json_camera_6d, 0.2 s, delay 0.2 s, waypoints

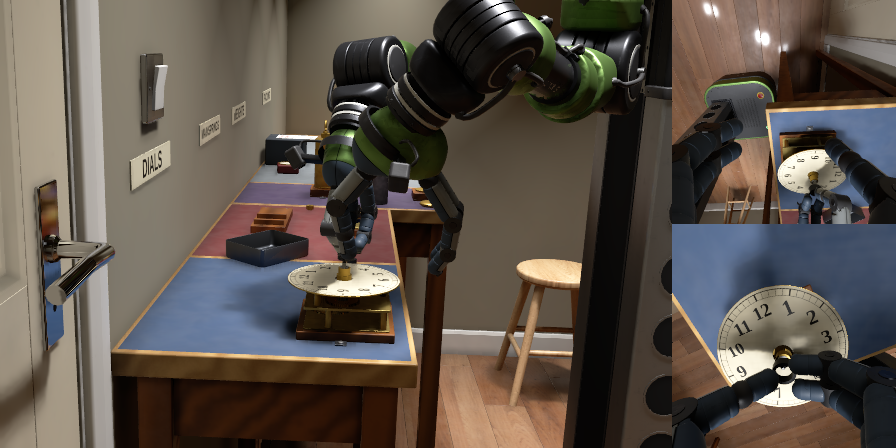R 12 36 980, -3 97 24, 35 -21 91, 8, tips 0 -13 129, 12 12 130, -12 13 131. L 59 27 811, -2 89 46, -98 -10 14, 74, tips 0 46 146, 12 -45 147, -12 -46 146. Base. Camera 349, 3 -97 -23
{"right": {"position": [0.012, 0.036, 0.980], "rotation": [-0.937, -0.110, 0.331, 0.347, -0.211, 0.914], "gripper": 0.008, "thumb": [0.000, -0.013, 0.129], "index": [0.012, 0.012, 0.130], "middle": [-0.012, 0.013, 0.131]}, "left": {"position": [0.059, 0.027, 0.811], "rotation": [-0.175, 0.446, -0.878, -0.984, -0.101, 0.144], "gripper": 0.074, "thumb": [0.000, 0.046, 0.146], "index": [0.012, -0.045, 0.147], "middle": [-0.012, -0.046, 0.146]}, "base": [0.000, 0.000, 0.000]}

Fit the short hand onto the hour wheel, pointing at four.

{"right": {"position": [0.012, 0.043, 0.981], "rotation": [-0.938, -0.110, 0.330, 0.346, -0.203, 0.916], "gripper": 0.000, "thumb": [0.000, -0.009, 0.127], "index": [0.012, 0.010, 0.129], "middle": [-0.012, 0.010, 0.129]}, "left": {"position": [0.059, 0.026, 0.811], "rotation": [-0.172, 0.449, -0.877, -0.985, -0.095, 0.145], "gripper": 0.074, "thumb": [0.000, 0.046, 0.146], "index": [0.012, -0.045, 0.147], "middle": [-0.012, -0.045, 0.146]}, "base": [0.000, 0.000, 0.000]}
